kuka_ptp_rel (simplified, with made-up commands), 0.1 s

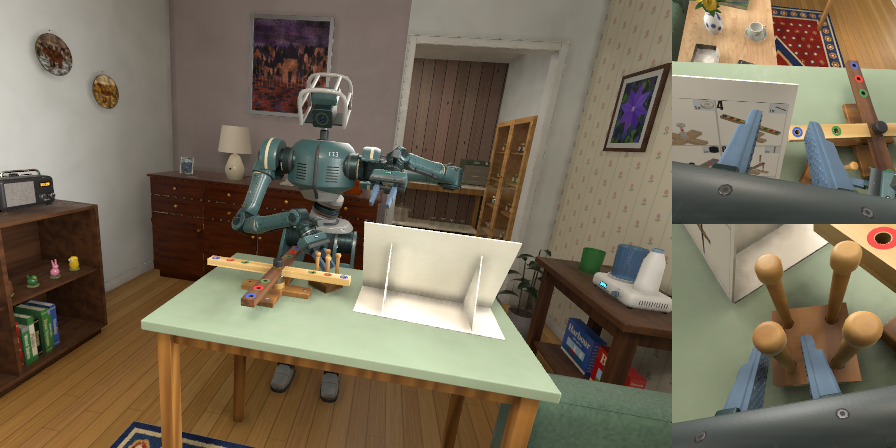R joints 30 11 -58 105 -150 64 3, 408 121 841, 33 64 -70, 89 -46 0, 32. L joints 84 81 -69 132 -112 63 43, 466 274 1092, 74 -19 -64, -25 -97 0, 42. Torso joints 385. Base. Camera 1491 283 1264, -96 -13 -24, -16 98 9

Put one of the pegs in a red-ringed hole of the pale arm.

R: GRIP(0.0)
